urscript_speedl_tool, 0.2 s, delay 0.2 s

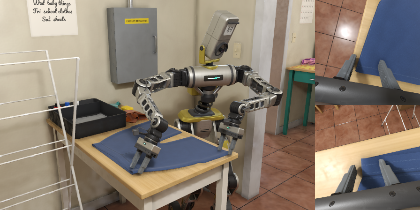R -95 610 1140, -47 81 -35, -60 0 80, 51. L 313 609 1307, -30 93 -23, -63 -1 78, 50. Base. Camera 631, 0 28 96, 100 1 0

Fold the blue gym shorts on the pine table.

speedl(in_tool([-0.011, -0.002, 0.007, 0.00, 0.00, 0.00]), a=5) # right
rq_move(138) # right
speedl(in_tool([-0.006, 0.000, 0.014, 0.02, 0.01, 0.01]), a=5) # left
rq_move(138) # left
set_base([0.000, 0.000, 0.00])
